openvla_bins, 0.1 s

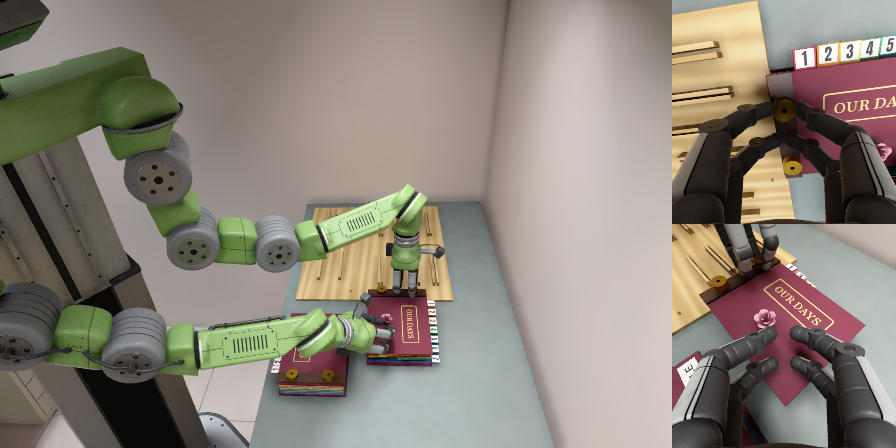R 103 249 1087, 59 18 79, 71 36 -61, 12, tips 18 -14 146, 18 14 147, -18 14 146, -18 -14 146. L 179 162 1211, 8 82 57, -24 57 -78, 19, tips 18 17 147, 18 -18 147, -18 -9 144, -18 10 144. Base. Camera 904, -7 -82 -57

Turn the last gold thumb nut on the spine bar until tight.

128 128 128 128 128 128 24 128 128 128 128 128 128 128 128 128 128 128 128 128 128 128 128 128 128 10 128 131 129 127 125 129 128 130 128 128 126 128 128 128 128
